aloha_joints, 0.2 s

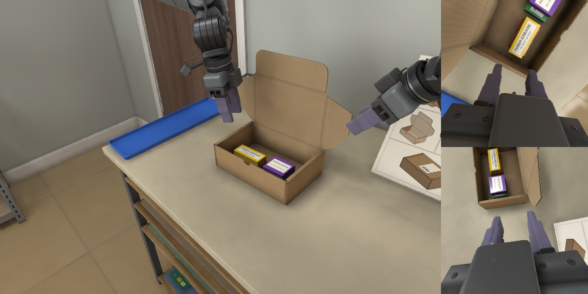R joints 10 53 -34 105 -61 -4 16, 360 -187 218, 4 65 -76, 100 2 7, 40. L joints 39 42 -83 111 -60 -43 70, 305 125 153, 9 -15 -98, -94 -34 -3, 40. Torso joints 617. Base. Camera -200 -417 560, 53 63 -57, 72 -68 -8
[0.688, 0.737, -1.452, 1.941, -1.043, -0.754, 1.225, 0.43, 0.174, 0.927, -0.594, 1.839, -1.067, -0.067, 0.285, 0.43, 0.617, 0.000, 0.000, 0.000]

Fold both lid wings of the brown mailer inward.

[0.574, 1.004, -1.387, 2.114, -0.737, -0.710, 1.210, 0.43, 0.174, 0.927, -0.595, 1.840, -1.067, -0.068, 0.286, 0.43, 0.617, 0.000, 0.000, 0.000]
